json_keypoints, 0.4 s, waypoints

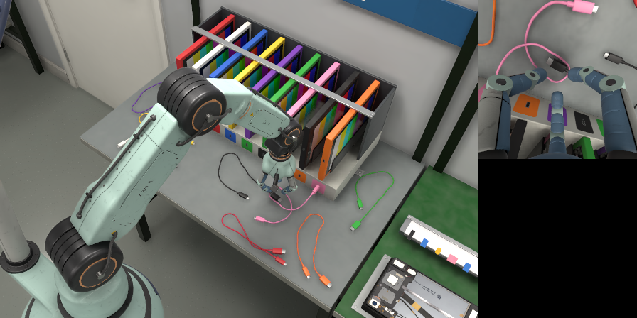R 506 -121 62, 0 0 -100, 6 100 0, 33, tips 0 -24 146, 21 12 146, -22 12 146. Base. Camera -185 -526 1205, 48 38 -79, 61 -79 -1
{"arm": {"points": [505.8, -120.9, 181.8, 504.5, -148.0, 61.9, 507.9, -94.9, 61.7], "thumb": [0.0, -24.5, 146.3], "index": [21.2, 12.2, 146.4], "middle": [-21.6, 12.4, 146.5]}, "base": [0.0, 0.0, 0.000]}

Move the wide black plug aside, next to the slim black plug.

{"arm": {"points": [506.5, -121.1, 156.1, 505.0, -148.2, 36.2, 508.3, -94.9, 36.0], "index": [21.5, 12.3, 146.9], "middle": [-21.9, 12.7, 147.2]}}
